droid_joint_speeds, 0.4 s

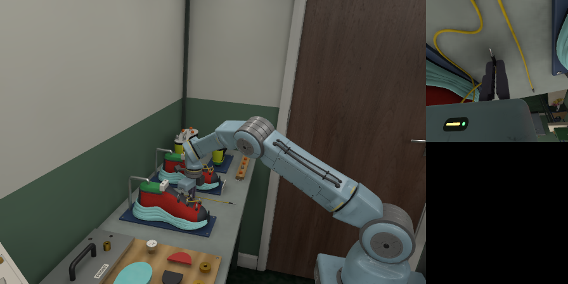R joints 15 61 -26 66 8 69 135, 643 -301 29, 0 1 -100, -29 -96 -1, 4. Torso joints 505. Camera 367 722 630, 19 -92 -33, -97 -22 7

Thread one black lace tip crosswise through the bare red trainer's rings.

[0.01, -0.37, 0.22, 0.17, -0.37, 0.41, -0.85, 1.00, 0.000]
